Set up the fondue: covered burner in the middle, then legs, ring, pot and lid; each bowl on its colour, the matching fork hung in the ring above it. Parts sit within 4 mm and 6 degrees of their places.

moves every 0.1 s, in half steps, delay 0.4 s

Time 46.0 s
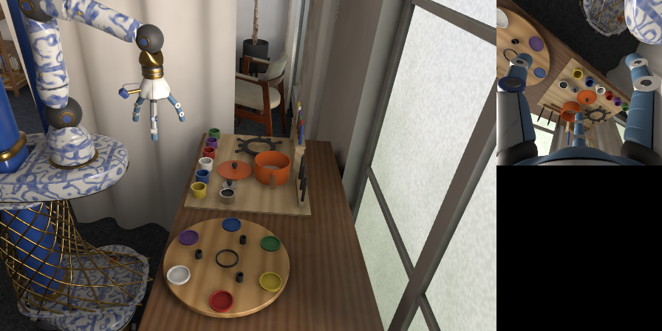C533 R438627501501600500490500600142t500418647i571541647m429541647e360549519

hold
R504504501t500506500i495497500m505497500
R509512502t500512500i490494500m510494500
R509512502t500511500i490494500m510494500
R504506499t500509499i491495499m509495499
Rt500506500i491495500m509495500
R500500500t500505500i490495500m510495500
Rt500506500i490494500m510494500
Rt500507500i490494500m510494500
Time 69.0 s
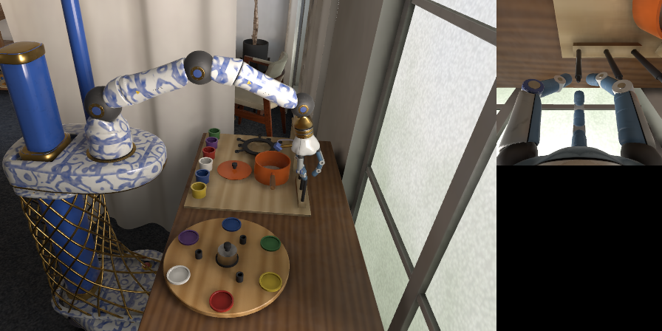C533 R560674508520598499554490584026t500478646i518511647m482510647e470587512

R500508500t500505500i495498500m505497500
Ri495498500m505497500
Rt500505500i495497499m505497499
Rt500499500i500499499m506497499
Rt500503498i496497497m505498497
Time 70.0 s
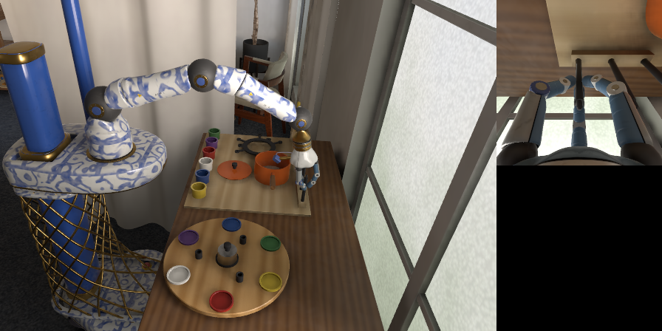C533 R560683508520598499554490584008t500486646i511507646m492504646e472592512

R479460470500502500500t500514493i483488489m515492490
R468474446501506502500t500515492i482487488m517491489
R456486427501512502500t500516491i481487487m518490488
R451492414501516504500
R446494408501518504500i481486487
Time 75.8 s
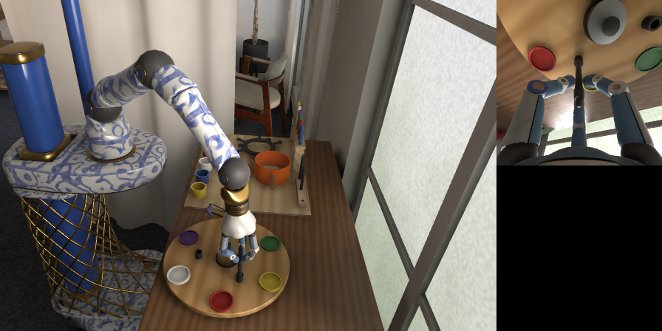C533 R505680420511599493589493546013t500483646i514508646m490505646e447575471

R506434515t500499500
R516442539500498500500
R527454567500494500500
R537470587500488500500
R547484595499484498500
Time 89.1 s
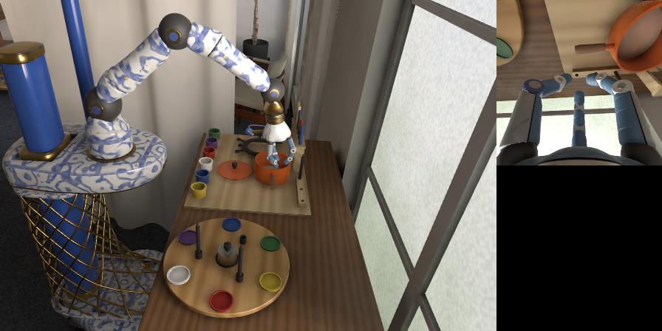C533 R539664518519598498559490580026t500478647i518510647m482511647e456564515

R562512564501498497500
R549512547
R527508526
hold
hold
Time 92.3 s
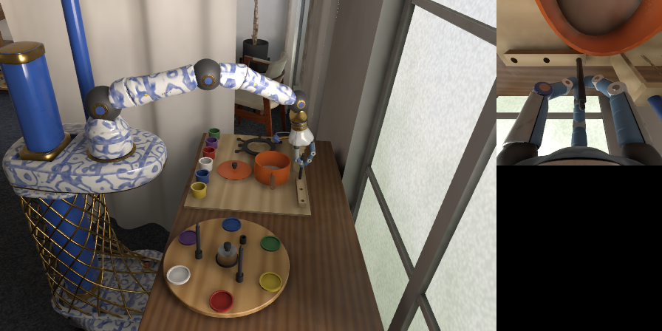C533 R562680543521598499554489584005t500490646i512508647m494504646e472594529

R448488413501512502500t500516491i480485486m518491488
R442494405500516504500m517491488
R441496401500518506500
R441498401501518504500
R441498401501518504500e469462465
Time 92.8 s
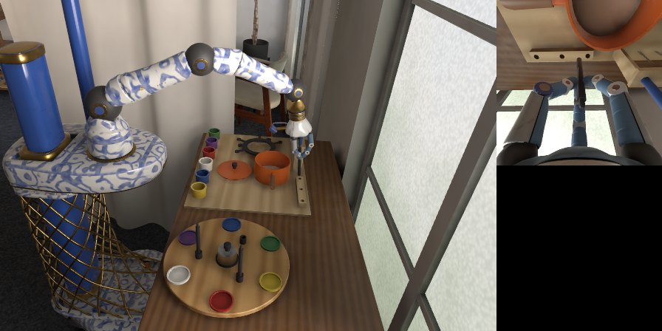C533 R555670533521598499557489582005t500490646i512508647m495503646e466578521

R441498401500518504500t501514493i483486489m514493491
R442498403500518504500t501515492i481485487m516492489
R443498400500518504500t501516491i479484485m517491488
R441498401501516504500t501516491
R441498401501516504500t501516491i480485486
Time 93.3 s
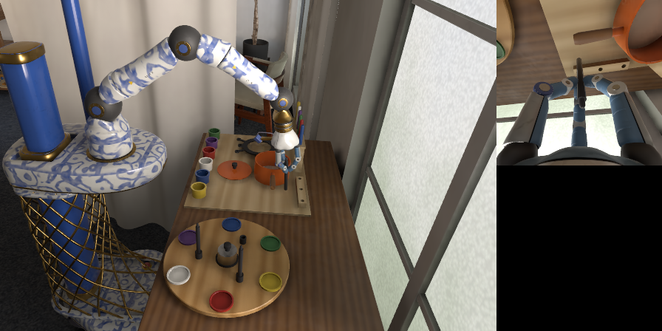C533 R540669506517598497569490571005t500490646i512508647m495503646e457567511

R442498403500516504500
R442500403500516504500
R442502403499514503500
R443506406501510502500
R454508423
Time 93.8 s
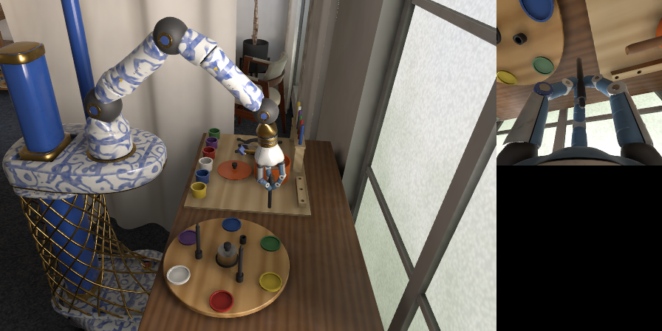C533 R524669480514599495580491560005t500490646i512508647m495503646e450561500

R467508444
R482506471498500501500t501516491i480484486m516492489
hold
hold
hold
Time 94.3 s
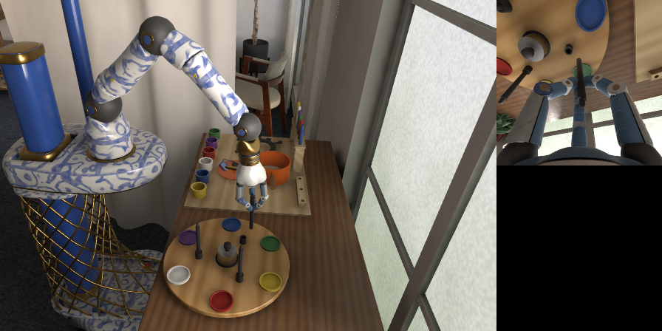C533 R511670457512599494585492552005t500490646i512508647m495503646e444560490

R498498501
R496502501t501516491i480484485
R493504503502500499500t501516491
R491506504504500500500t501516491
R490506502t501516491
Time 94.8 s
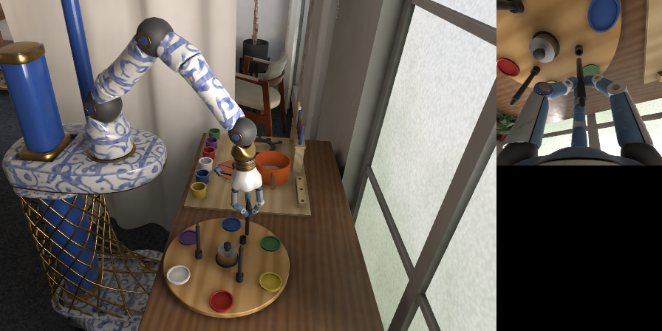C533 R509671455512599494585493552005t500490646i512508647m495503646e444560489

R492506501503500501500t501516491
R492506501t501516491
R494506502502500499500t501516491m515492490
R496508501t502516491
R498510501t502516491
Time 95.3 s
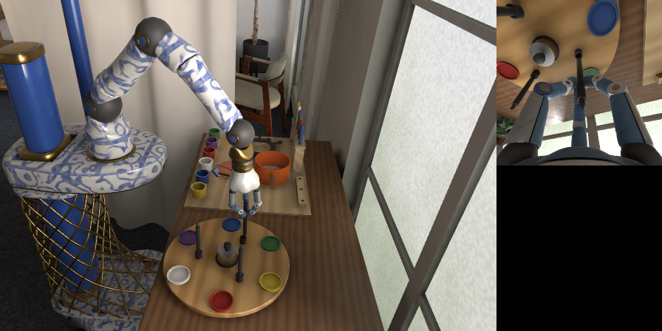C533 R507673455512599496585492552005t500490646i512508647m495503646e444560488

R500510500t502516491m515493490
R500510500t502516491
R500510500t502516491
R500510500t502516491
R500510500t502516491
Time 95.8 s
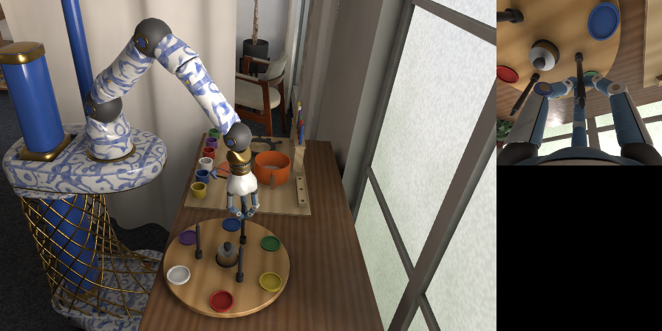C533 R506675455512599497585492552005t500490646i512508647m495503646e444561487

R500510500t502516491
R500510500t502516491
R500510500t502516491m514493491
R500510500t502516491
Rt502517491
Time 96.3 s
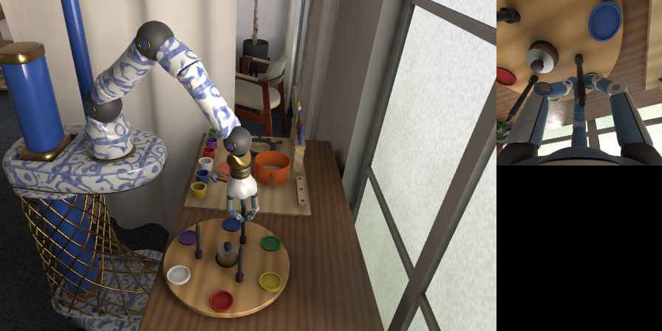C533 R506678455512599497585492552005t500490646i512508647m495503646e445562487

R500502500t502517491
Rt502516491
Rt502516491
Rt502514492i482486487m512494492
Rt501506497i492494496m505497497
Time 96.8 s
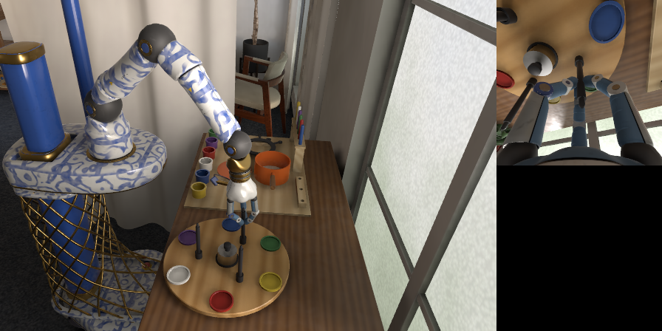C533 R506680455512599497585492552005t500490646i512508647m495503646e446563486

Rt500499500i501500500m499500500
Rt500499500i501500500m499501500
Rt500499500i501501500m499501500
Rt500498499i501501499m498501499
Rt500497499i502501499m497502499
Rm498501500
R498498501t500498500m496502501
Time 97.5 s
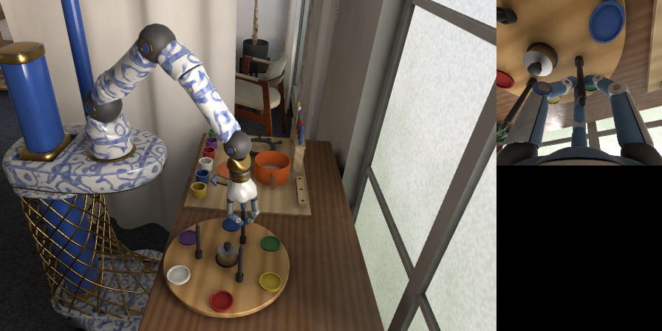C533 R506680455512599497585492552009t500488647i514509647m493504646e446563486

R500480500t500493500i506503500m491505501
R500456500t500497500i501500500m495503500
R501440502t500493500i505502500m492505500
R499436507t500490500i508504500m490506500
R499448529t500485500i513507500m486508500
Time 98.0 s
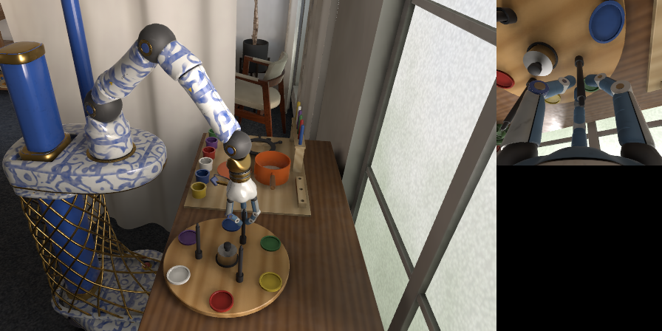C533 R506680455512599497585492552015t500485646i516510646m490506646e445562486

R497462557501498502500t500483500i516509500m484509500
R497478585501496502500t500482500i517510500m483509500
R500490601501494502500t500482500i517510500m483510501
R504500608499492503500t500482500i517510500m483510500
R511506608500490504500t500482500i517510500m483510500
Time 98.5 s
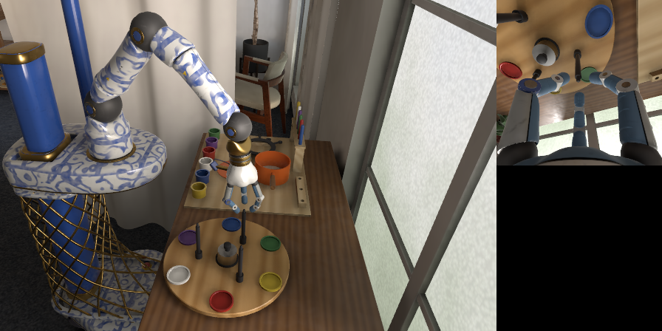C533 R506666460512599497585491552045t500469646i527516646m475515646e439555492

R516512610501490504500t500482500i516509500m483509500
R518514609501490504500t500482500i516509500m483509500
R518514609500488504500t500482500i516509500m484509500
R518514609500488504500t500486500m487508499
R517514607501488504500t500491500m492505500
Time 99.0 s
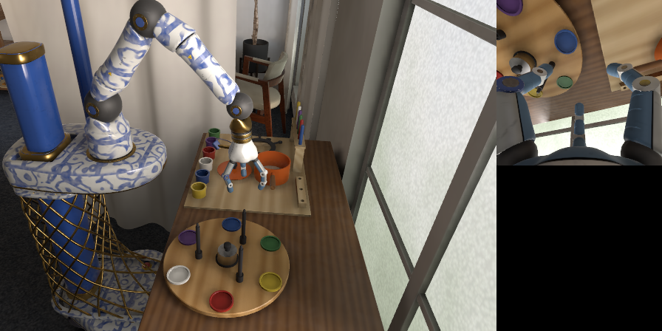C533 R507665487510599497581494558102t500441647i552530647m450529647e440552505

R518514609501490502500
R516514610501490502500
R517512607501488502500
R515514608501488504500
R515514608501488504500
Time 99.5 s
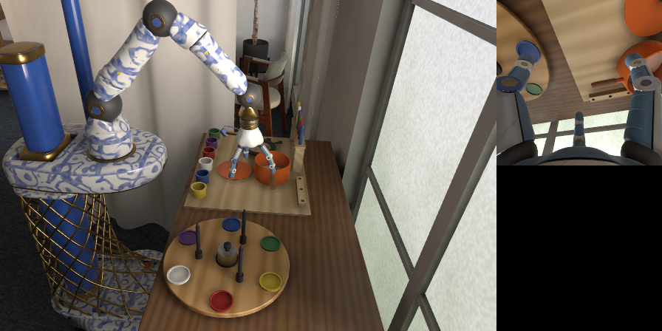C533 R512668515507600498575496566142t500418647i571541647m429541646e445555516

R516516610501488502500
R517516607501488502500
R515520608501488502500
R514522606503490501500
R514528606503490503500
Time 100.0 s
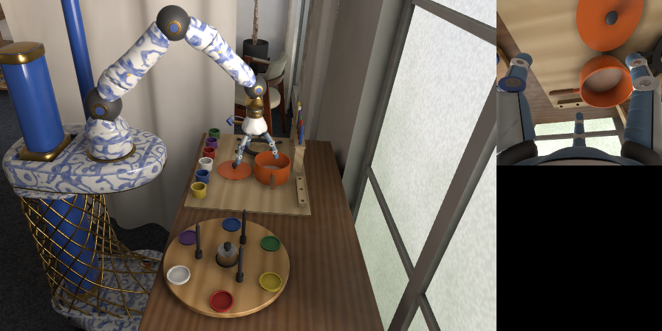C533 R515672544504600498568499573142t500418647i571541647m429541647e452561529

R514534604501488504500
R516540604501488502500
R516544599502492499500
R514550595502494499500
R512554590
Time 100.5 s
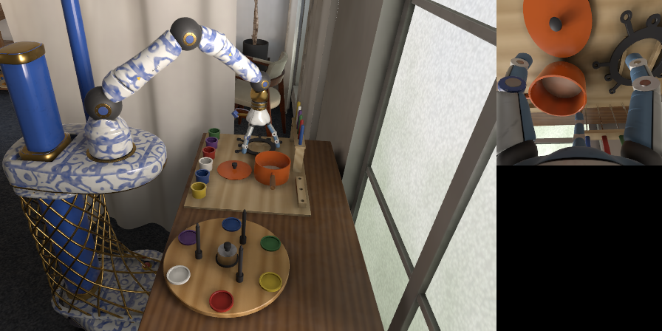C533 R519678573501600499560500580142t500418647i571541647m429541647e459574543

R511546575502498499500
R510534556
R506520532
hold
hold
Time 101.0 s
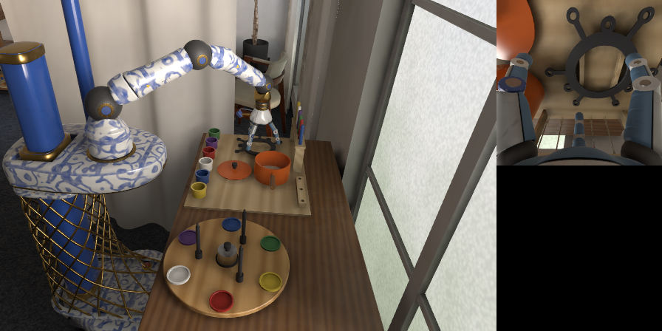C533 R522691598499600499555501583142t500418647i571541647m429541647e463595557

hold
hold
hold
hold
R500498500
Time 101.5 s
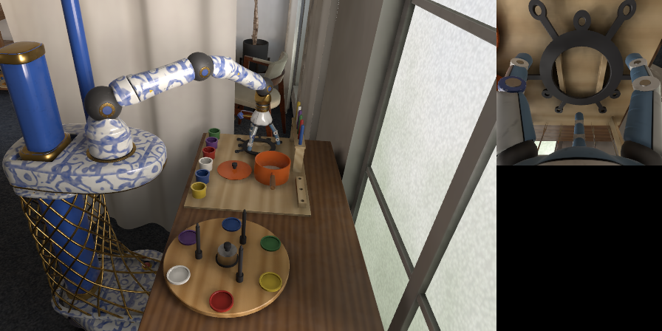C533 R523695604500600500555500584142t500418647i571541647m429541647e463601560

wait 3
Rt500497498i503502498m497502498
Rt500488493i511506493m489506493
Rt500480486i519511487m481511487
Rt500478483i521512484m479512484
Rt500484487i516509487m484509487
hold
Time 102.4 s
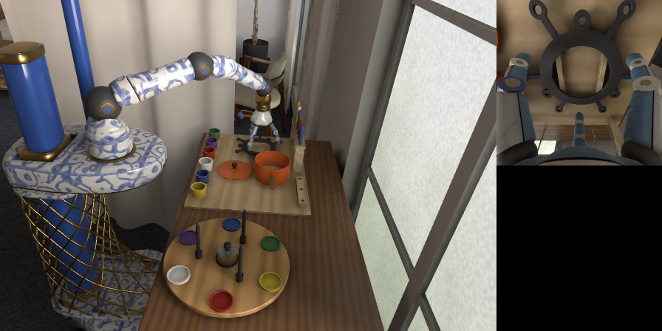C533 R524694604500600500555500584142t500414645i574542645m426543645e463600560

Rt500497497
hold
R500500500t500501501i498499501m501499501
R500514500t500507506i493496505m507496505
R499530503t500512510i488494508m511494508
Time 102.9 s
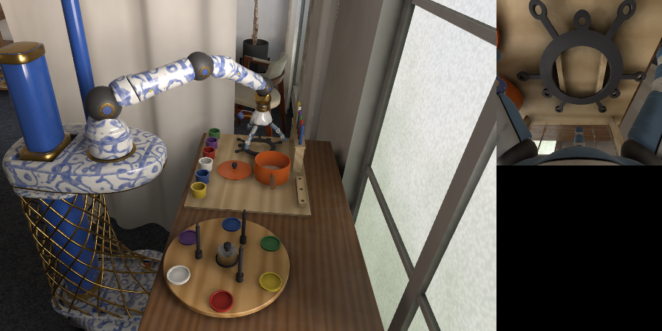C533 R524694604500600500555500584142t500391627i595555629m405555629e463600560

R499538503t500511509i489494508m511494507
R500536500t500511508i491495507m510495507
R500522500t500505504i496497504
Rt500504503i497498503
Rt500502501i496497503m503498502
Rt500501500i499499500m500499500
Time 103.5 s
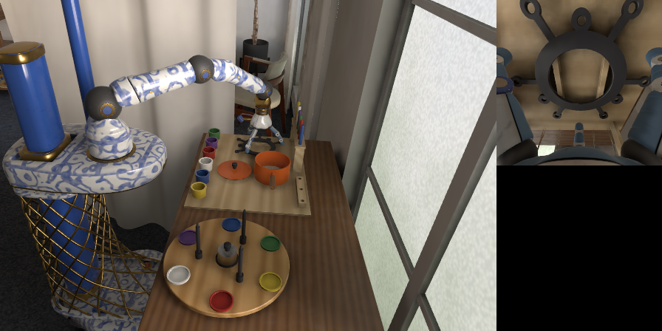C533 R523700604500600500555500584142t500403637i584548637m415549636e464605561

Rt500501500i498499501m500499500
Rt500506504i494497504m505497504
Rt500510506i491495505m509495506
Rt500510506i491495505m509495506
Rt500509503i491495503m509495504
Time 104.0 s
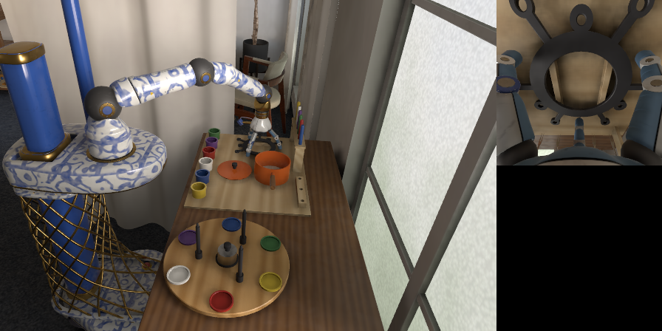C533 R524702605500600500555500584142t500408640i579545641m420546640e464606561

Rt500507501i503502499m508495502
Rt500502499i498499501m503499501
Rt500509503i475485507m523487507
Rt500530506i444468503m550471504
Rt500551502i423456488m574458489
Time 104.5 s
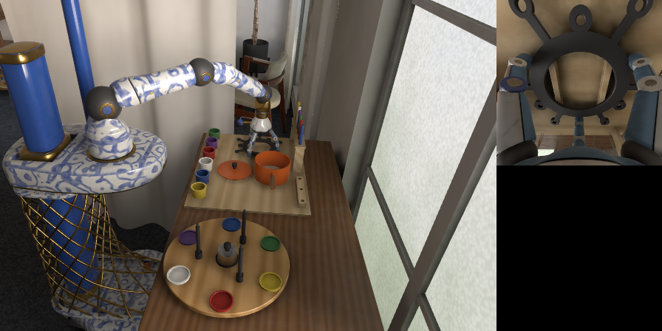C533 R523702605500600500555500584142t500420646i572541645m429541646e464606561

Rt500553501i424459487
Rm574462488
Rt500553501i425459487
hold
hold
R496474495
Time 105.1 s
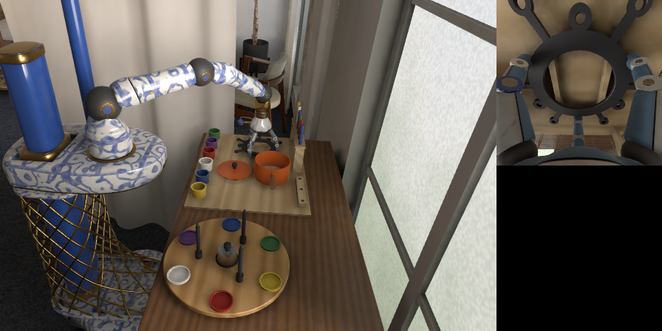C533 R523702604500600500555500584142t500421647i570539646m431537647e464606561

R491446488
R482418471
R470406447m574463488
R464412426
R463428413
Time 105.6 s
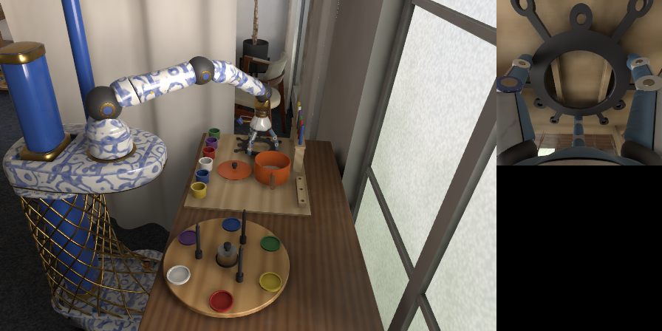C533 R523698603500600500555500584142t500421647i570539646m431537647e463601560

R470446402
R475458394
R479468388
R480476385
R482480384
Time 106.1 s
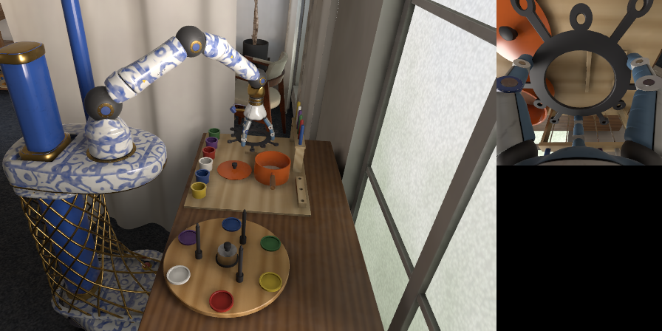C533 R515679584501600501555499584142t500421647i570539646m431538647e456573546

R484482386
R484482384i426458487m574464488
R483482386
R484482386
R485482387
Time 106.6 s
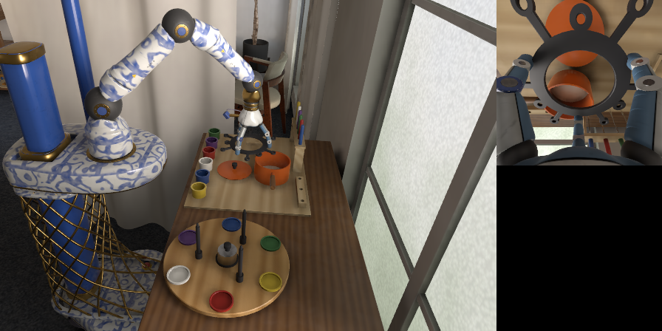C533 R510673554501600501555499584142t500421647i570539646m431538647e450560529

R485484387
R483484386
R484482386
R485482387
R487482387e485494463
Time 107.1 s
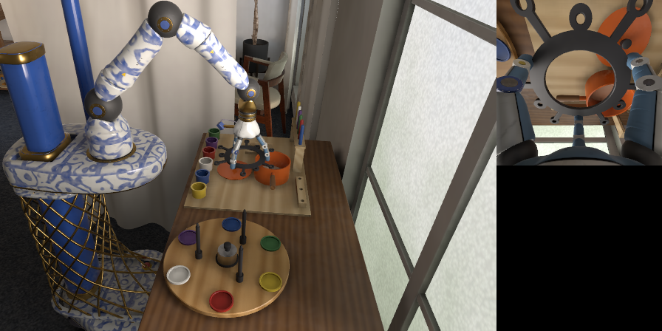C533 R506670525500600500555499584142t500421647i571539646m432538647e445554515

R484484386
R485484387
R484484386
R485486387
R485488387
